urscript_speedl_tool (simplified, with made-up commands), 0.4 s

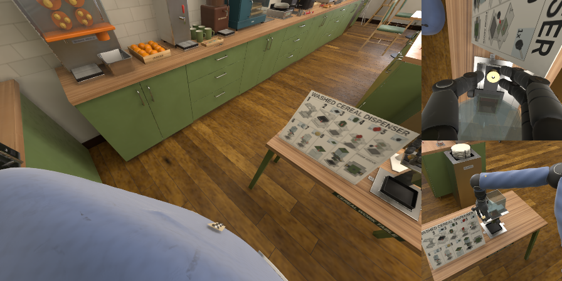R 799 474 296, 5 100 -5, 68 0 73, 32, tips 0 -28 177, 15 26 178, -15 27 178. Base. Camera 685, -1 78 62, 100 1 0

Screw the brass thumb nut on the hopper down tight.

speedl(in_tool([0.000, 0.000, 0.000, 0.00, 0.00, 0.00]), a=5)
rq_move(226)
set_thumb([0.000, 0.017, 0.000])
set_index([0.000, -0.013, 0.000])
set_middle([0.000, -0.015, 0.000])
set_base([0.000, 0.000, 0.000])
